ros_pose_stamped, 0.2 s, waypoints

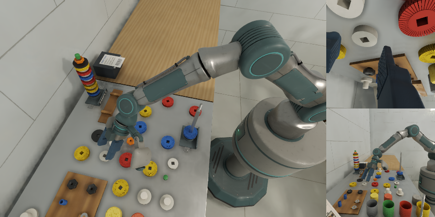R 641 471 51, 17 55 -82, -89 44 11, 56. Camera 384 591 714, 21 -51 -83, -90 -44 4
pose: {position: {x: 0.6409, y: 0.4707, z: 0.0507}, orientation: {x: -0.490, y: 0.817, z: 0.203, w: 0.226}}
gripper: {position: 0.0556}

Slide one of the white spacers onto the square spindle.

pose: {position: {x: 0.6513, y: 0.4860, z: 0.0286}, orientation: {x: -0.490, y: 0.816, z: 0.203, w: 0.230}}
